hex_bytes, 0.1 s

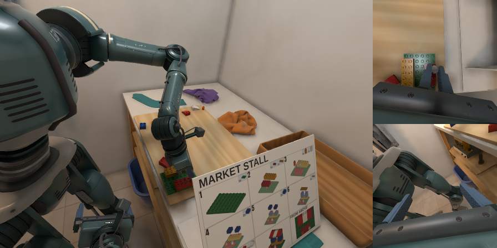R -199 510 281, -42 42 80, 89 35 28, 110. L 51 470 397, 41 91 7, 20 -1 -98, 14. Base. Camera 1361, 5 57 82, 100 -8 0

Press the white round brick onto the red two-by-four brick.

8008008008008008000008028057FF800800800FFF800800800
